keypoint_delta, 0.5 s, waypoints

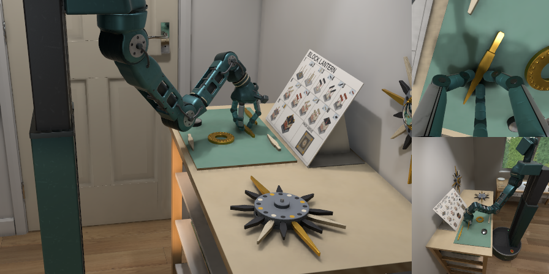R 149 718 1838, 0 100 1, -98 0 -22, 19, tips 0 -20 153, 13 8 153, -16 9 152. Base. Camera 742, 1 39 92, 100 -2 0

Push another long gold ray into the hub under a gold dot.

R500503500484500497517500504t500505498i496498498m503498500 B500500500
